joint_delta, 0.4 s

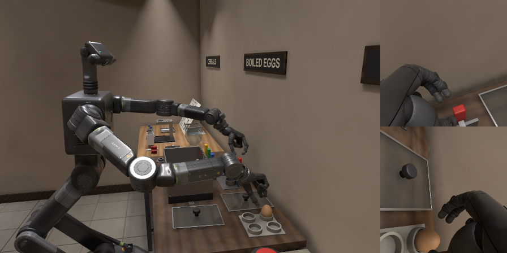R joints 56 39 -40 58 70 -46 -59, 684 -367 831, 40 -23 -89, 64 76 9, 52, tips 15 13 124, 24 80 125, 6 81 125, -10 40 66, -21 39 60. L joints 87 5 -89 48 71 -43 61, 697 -63 916, 1 -46 -89, -100 -3 0, 30, tips 15 -24 125, 24 -69 125, 6 -69 125, -10 -40 66, -22 -39 60. Torso joints 269. Base. Camera 289 -1274 1368, 13 96 -24, 99 -14 -2

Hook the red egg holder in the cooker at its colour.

R505493502477509501480501t500500500i500500500m500500500l500500500 L500500501498501500497499t500500499i499500499m500500500r500500500l500500500 B500500500
